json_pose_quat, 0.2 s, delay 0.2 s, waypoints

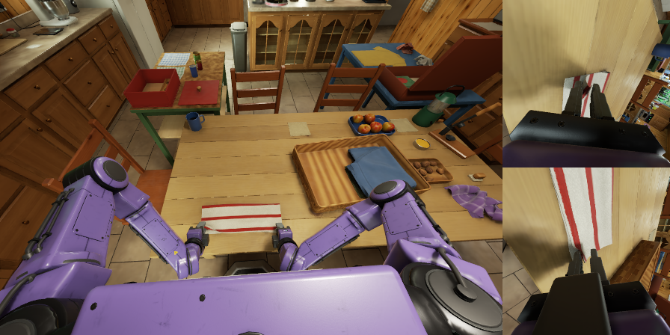R 309 -139 34, 68 0 -73, 73 0 68, 18. L 334 196 34, 71 1 -71, 71 0 71, 19. Base. Camera 122 -4 783, 57 -4 -82, -6 -100 0
{"right": {"position": [0.309, -0.139, 0.034], "rotation": [0.259, 0.659, 0.657, 0.258], "gripper": 0.018}, "left": {"position": [0.334, 0.196, 0.034], "rotation": [0.268, 0.653, 0.654, 0.272], "gripper": 0.019}, "base": [0.000, 0.000, 0.000]}

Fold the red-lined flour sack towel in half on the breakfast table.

{"right": {"position": [0.286, -0.142, 0.038], "rotation": [0.225, 0.672, 0.670, 0.223]}, "left": {"position": [0.300, 0.197, 0.037], "rotation": [0.237, 0.665, 0.667, 0.239]}, "base": [0.000, 0.000, -0.001]}
